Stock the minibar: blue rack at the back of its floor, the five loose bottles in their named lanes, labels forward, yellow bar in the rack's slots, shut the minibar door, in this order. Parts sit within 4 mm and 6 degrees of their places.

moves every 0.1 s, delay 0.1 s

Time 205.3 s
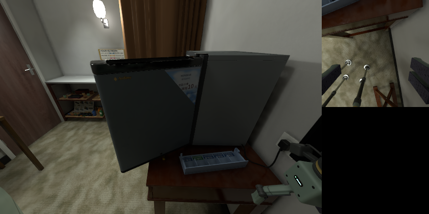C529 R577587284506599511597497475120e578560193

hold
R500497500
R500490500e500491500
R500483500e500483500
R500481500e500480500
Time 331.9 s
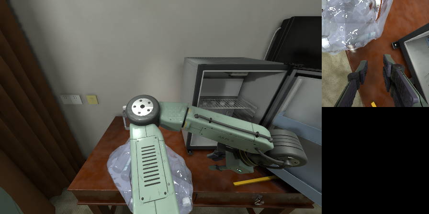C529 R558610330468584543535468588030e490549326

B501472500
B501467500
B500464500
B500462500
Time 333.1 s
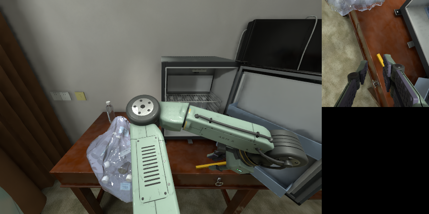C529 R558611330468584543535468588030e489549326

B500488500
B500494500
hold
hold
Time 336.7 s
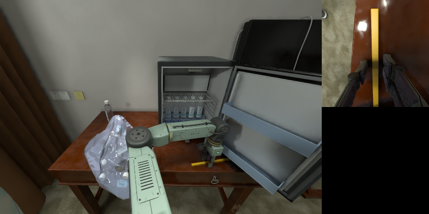C529 R569646357500600500486500599030e482584332

R500500500500499500486
R500501501500498500477
hold
R500500500
hold
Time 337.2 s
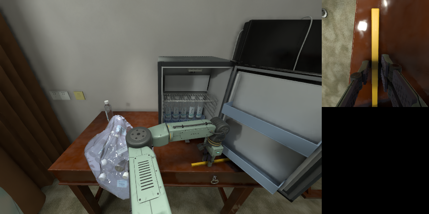C529 R569646357500600500484500599015e482584332

hold
hold
R499500500500500500495
R494500499
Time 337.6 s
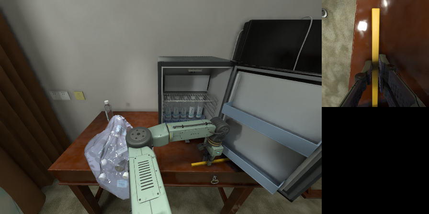C529 R569646357500600500484500599011e482584332

R489500498
R485499497
R483499497
R482500497
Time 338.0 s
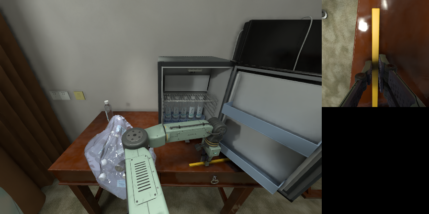C529 R565646356500600500484500599011e478585331

R482500497
R482499497
R482499497
R483500497e485498492
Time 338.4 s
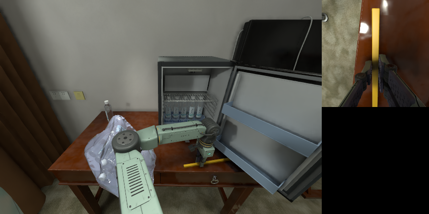C529 R557646355500600500484500599011e471585327

R481499497e485495491
R476491497
R471483495
R467477494
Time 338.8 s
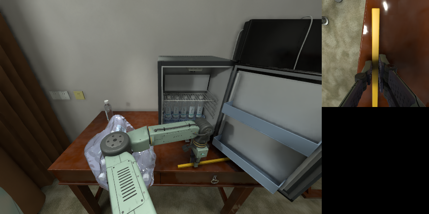C529 R548643353500600500484500599011e463583323

R465475494
R468477495
R474480496e482489483
R484488498e489491489
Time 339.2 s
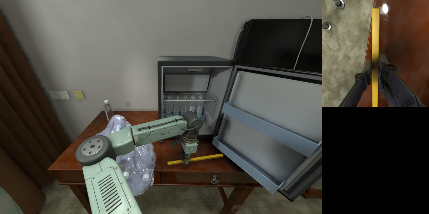C529 R534633351500600500484500599011e451579314

hold
R500501500
hold
R499499500501500500500
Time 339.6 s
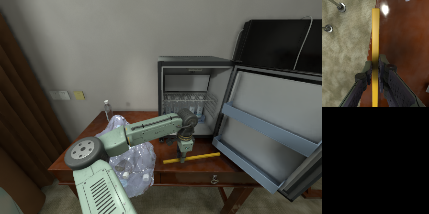C529 R529631350500600500484500599011e448577311

R495494503505499500500
R489488508509498499500
R482479518517496499500
R478472529524494500500
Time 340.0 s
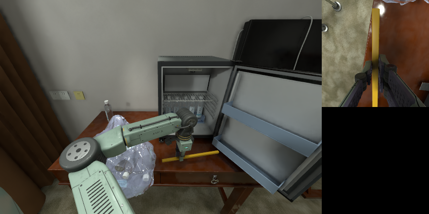C529 R526627353501599511482490598011e444575306

R486476540527493501500e493485487
R499485550528493503500
R514495558528493506500
R524503560527493507500
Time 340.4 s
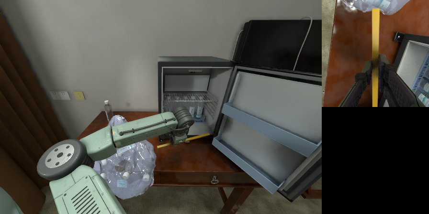C529 R521619369496590544474456586011e443571303

R528507561527494507500e542499538
R528508562528496508500e543504536
R522506562528500508500e537511529
R513504560528505508500e525515519
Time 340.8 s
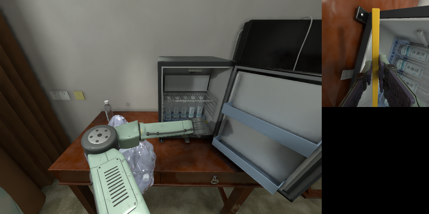C529 R533621399481560578475421555011e463572322

R504501556528509509500e511517510
R498499550526513509500e501516503
R495500546523514508500e498517501
R494502544519514507500e497518500
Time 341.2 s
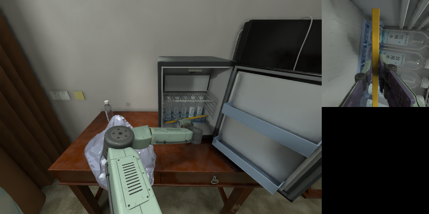C529 R535621421486527595490404526011e466577324

R496503536513511505500
R498503524507506503500
R500502512
R500502504501501501500
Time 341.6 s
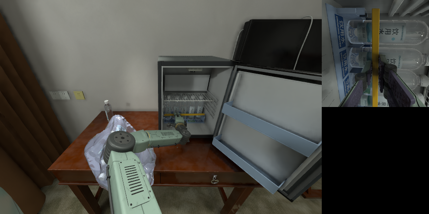C529 R533621436499506600499400506011e466584325

hold
hold
hold
hold
R500502501
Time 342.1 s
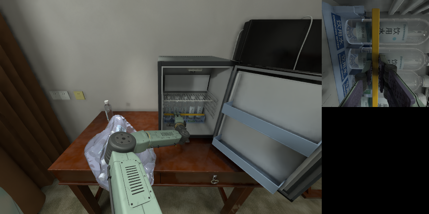C529 R533621437500505600500400505011e466584325

R501504502
R501507502
R501509501
R501510500500500499500
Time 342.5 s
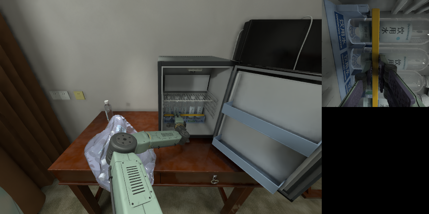C529 R533624438500505600500400505011e467586326

R500509500
R500508500
R500505500
hold
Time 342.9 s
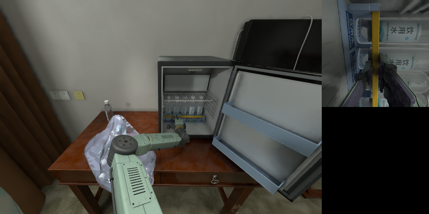C529 R533627438500505600500400505011e467589326

R500500500500500500511
hold
hold
hold
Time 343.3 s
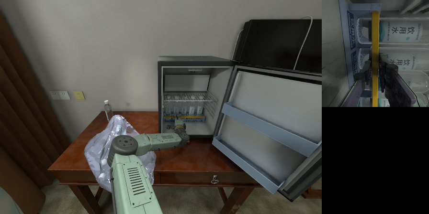C529 R533627438500505600500400505018e467589326

hold
hold
R500500494e498497499
R500499487e495493498
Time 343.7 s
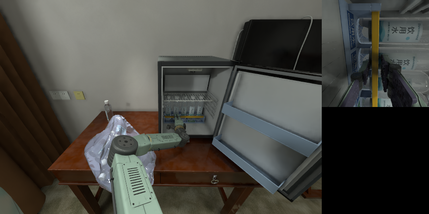C529 R533627437500505600500400505022e467589325

R502494475
R506489464501499501500
R513480455502498503500
R518472454503498504540e498483498
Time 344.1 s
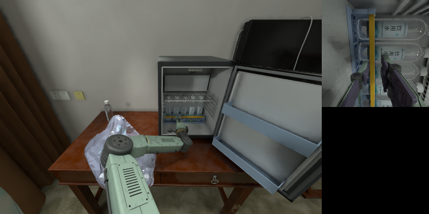C529 R535624425499504600501400504022e464586324

R524464455504498504540e506478502
R527459459504497504540e514478506
R530455461504497505540e519478508
R529453463503497505540e520476507
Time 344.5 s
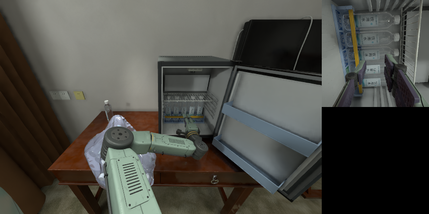C529 R546608406496499600507400499040e465577324

R529452465502498505540e522475506
R529451466502499505540e521472504
R528449467502500505540e521471502
R527449468501501504540e520470499
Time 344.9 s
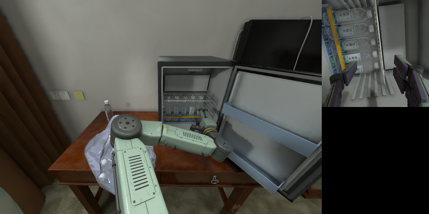C529 R558587390494496600514401497075e473566326

R526448469500501504540
R525447471500502504500e515484500
R525448473499504503500e513491501
R525446474498505502500
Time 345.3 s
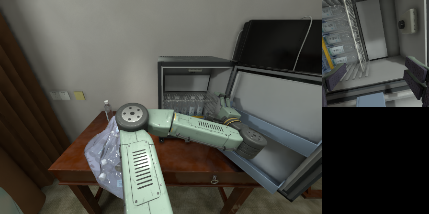C529 R569564377498496600520402497111e481556326

R525446476497505501500
R527444477496506500500
R528445479496508498500e521494503
R528444480496509497500e523496504
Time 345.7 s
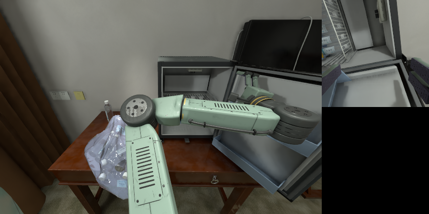C529 R582537365508503600520402501120e490548325

R527446484495510497500e521490500
R530444485495513495500e522490499
R533445487495515494500e529500504
R535449491494516494500e532501504
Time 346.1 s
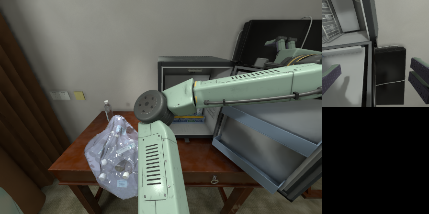C529 R594515359524510597516401506120e498545325

R542455495493517494500e541503504
R548463497493516495500e549504502
R557476500493513497500e559505497
R562489501493510499500e561502491
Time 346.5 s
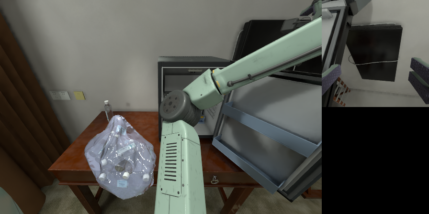C529 R613497356547519586511402515120e517545326

R563504501493507502500e560505487
R560517501494504504500e551507486
R551531501495503504500
R537538501497502503500
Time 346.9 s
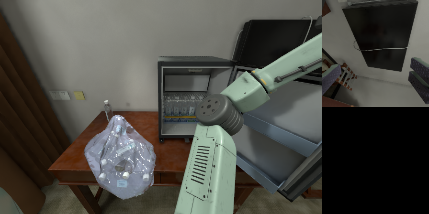C529 R639500356554530579517405525120e542546320

R523535502498501501500
R511524501499500500500
R504512500
hold
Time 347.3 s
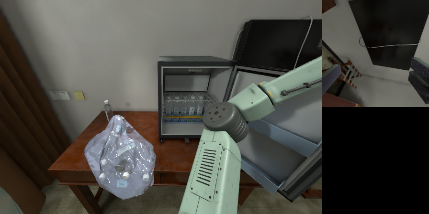C529 R648513357554534577519406528120e549553321

hold
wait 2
R498500499
R495500498
R491501495
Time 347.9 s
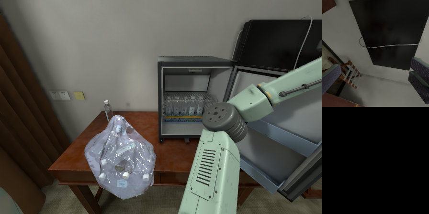C529 R647513356554534577519406528120e548553321

R486501492
R481500489
R476500487
R470500485
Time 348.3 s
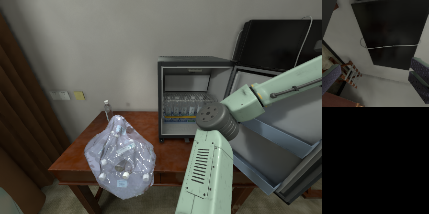C529 R639513352554533577519406527120e543554324

R465500484
R459500484499500501500e473501509
R454500486
R450499490
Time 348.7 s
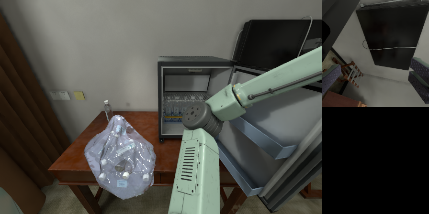C529 R624513345554534577519406528120e535556328

R448500493e457499507
R447500498e444493504
R447499502e437490499
R449500507e441497497
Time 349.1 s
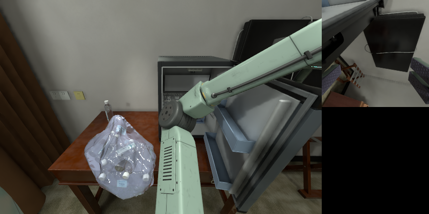C529 R601513343554534577519406528120e516555331

R448500511e443502494
R450500515500499500500e448505492
R451500519500497500500e457511494
R453500523499495501500e465511494
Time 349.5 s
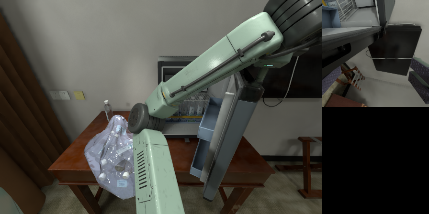C529 R579513349553533578519406527120e491556329

R456500525499494501500e462503487
R460500526500493500500e465502486
R463499526500493500500e475505490
R469500525500494500500
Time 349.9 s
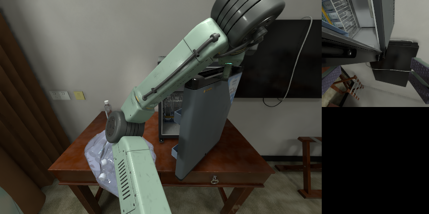C529 R560513360545534582516406530120e475559324

R473500525500494500500
R475500524500494500500
R478500523500494500500
R482500522500495500500
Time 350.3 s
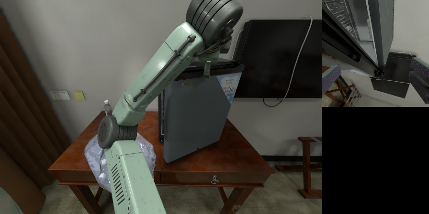C529 R548513370538534586514406531120e469562322

R484501521500496500500
R486501519500496500500
R488500517500497500500
R490500515501498500500e495500497
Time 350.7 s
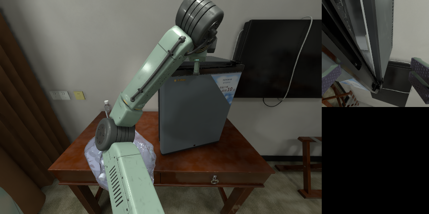C529 R541513379533535588512406533120e467564322

R491500514501497500500e496498497
R492499513e500500500
R494500512500498500500e501501501
R494501512500498500500
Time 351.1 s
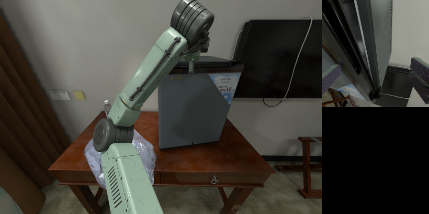C529 R537513386530534589510406533120e466565321

R495500510500498500500
R495500510
R496499510500499500500
R496500510500498500500
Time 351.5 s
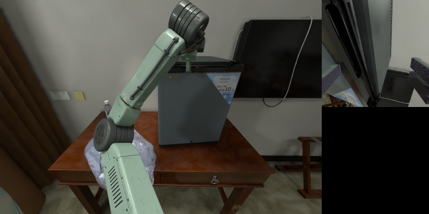C529 R535513390528534590510406533120e466565321

R496500510
R496500510501499500500
R496500509501498500500
R498500507
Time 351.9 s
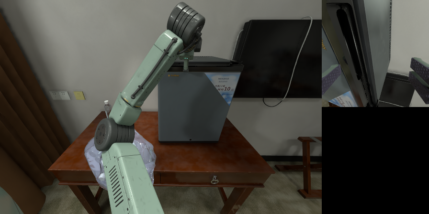C529 R533513395525534591509406533120e466565322

R499500504
R500500502500500500500
hold
hold
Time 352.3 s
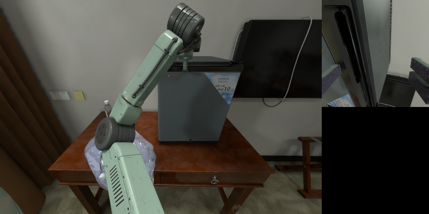C529 R533513396525535590509406534120e467564322

R500499495
R500498485
R500497471
R500496460e489494491
